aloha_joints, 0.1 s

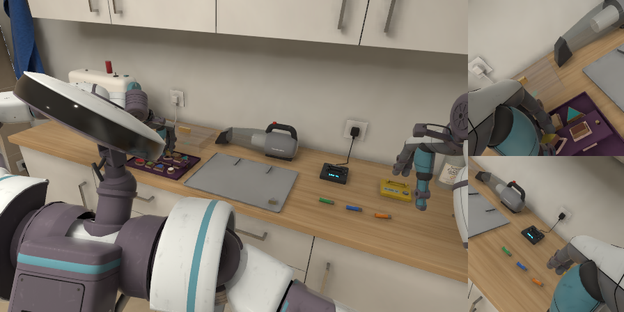R joints -29 68 113 117 99 -98 6, 384 -633 234, 0 0 -100, 100 0 0, 119, tips 21 -14 152, 30 130 154, 6 130 155. L joints 148 51 -104 119 71 -67 62, 730 128 66, 1 0 -100, -98 20 -1, 10, tips 21 -43 153, 34 -75 154, 9 -73 154. Torso joints 281. Base. Camera -274 -297 623, 87 13 -48, 16 -99 3
[2.590, 0.884, -1.815, 2.075, 1.237, -1.161, 1.091, 0.09, 0.021, -0.043, 0.153, 0.034, -0.075, 0.154, 0.009, -0.073, 0.154, -0.514, 1.188, 1.970, 2.038, 1.732, -1.708, 0.111, 1.00, 0.021, -0.014, 0.152, 0.030, 0.130, 0.154, 0.006, 0.130, 0.155, 0.281, 0.000, 0.000, 0.000]

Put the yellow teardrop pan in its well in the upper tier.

[2.597, 0.876, -1.825, 2.085, 1.213, -1.181, 1.134, 0.00, 0.022, -0.054, 0.150, 0.032, -0.066, 0.152, 0.009, -0.070, 0.153, -0.514, 1.188, 1.970, 2.038, 1.732, -1.708, 0.112, 1.00, 0.021, -0.014, 0.152, 0.030, 0.130, 0.154, 0.006, 0.130, 0.155, 0.281, 0.000, 0.000, 0.000]
